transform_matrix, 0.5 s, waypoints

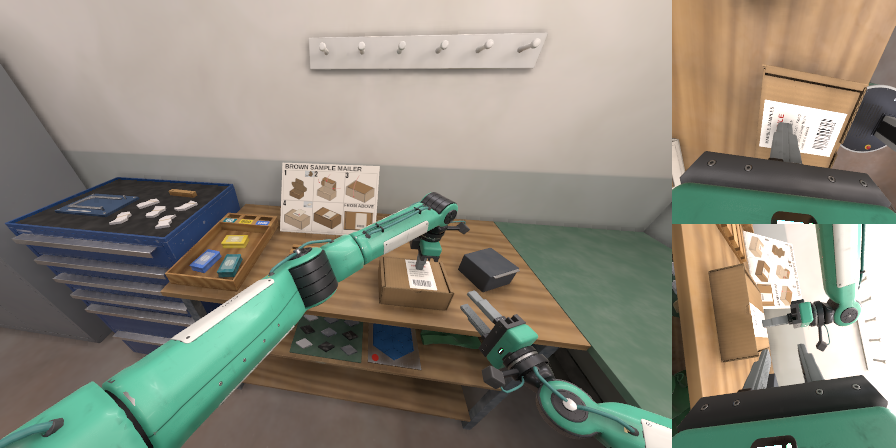R 520 -253 138, 91 42 1, -1 -1 100, 40. L 683 -170 92, 4 1 -100, -100 -3 -4, 0. Base. Camera 143 11 593, 82 13 -56, 15 -99 0
right matrix: -0.416 -0.008 0.909 0.520 0.909 -0.005 0.416 -0.253 0.001 1.000 0.010 0.138; gripper: 0.040
left matrix: 0.028 -0.999 0.042 0.683 -1.000 -0.028 0.006 -0.170 -0.005 -0.042 -0.999 0.092; gripper: 0.000
base: 0.000 0.000 0.000

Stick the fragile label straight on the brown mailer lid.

right matrix: -0.416 -0.009 0.909 0.520 0.909 -0.006 0.416 -0.253 0.001 1.000 0.010 0.139
left matrix: 0.026 -0.999 0.035 0.660 -1.000 -0.026 0.008 -0.171 -0.007 -0.036 -0.999 0.092
base: 0.000 0.000 -0.001
